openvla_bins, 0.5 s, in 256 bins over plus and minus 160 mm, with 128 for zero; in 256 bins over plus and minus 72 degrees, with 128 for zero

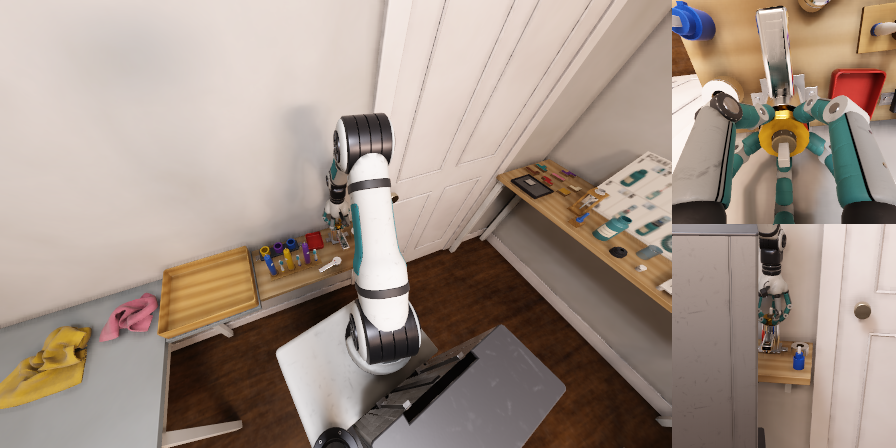R 5 -5 1016, 0 63 78, -78 -49 40, 43, tips 0 -29 145, 27 -9 145, 17 24 145, -17 25 146, -28 -10 145. Camera 900, 0 -63 -78

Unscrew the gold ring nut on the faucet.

128 128 127 128 65 51 45 128 128 128 128 128 128 128 128 128 128 128 128 128 128 128
